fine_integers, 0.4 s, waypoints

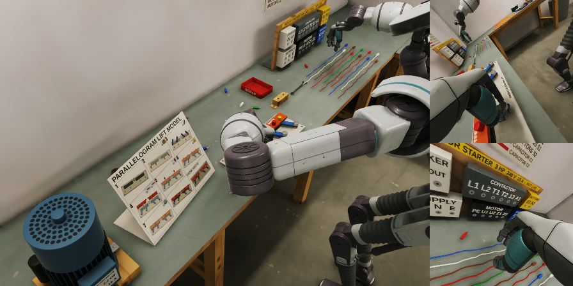R 663 -741 153, 0 0 -100, 77 -63 0, 38, tips 21 28 154, 34 87 154, 9 87 154. L 523 184 57, 1 -1 -100, 1 100 -1, 9, tips 22 -38 153, 23 -80 155, 9 -55 79. Base. Camera -24 1159 1085, 48 -57 -67, -77 -64 0
66287,-74099,15320,28397,13426,26,3822,2138,2837,15358,3385,8714,15450,933,8685,15427,52341,18377,5682,79,31360,-214,911,2211,-3798,15317,2339,-7950,15467,891,-5547,7900,0,0,0

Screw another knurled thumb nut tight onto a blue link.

66274,-74089,15319,28396,13426,25,3910,2094,2825,15267,3380,8698,15446,890,8747,15471,52330,18402,5646,73,31359,-209,1936,2127,-2936,15327,2229,-8867,15500,891,-5447,8300,-34,54,2
